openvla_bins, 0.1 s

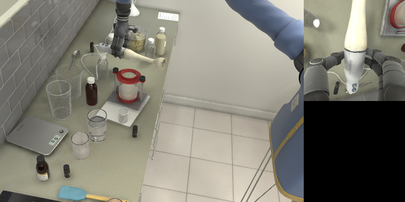R -164 -266 1782, -9 82 57, -40 49 -77, 51, tips 0 -36 176, 15 37 178, -15 37 178. Base. Camera 2022, 8 -75 -66

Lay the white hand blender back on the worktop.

127 137 136 128 128 128 61 128 128 128 128 128 128 128 128 128 128 128 128
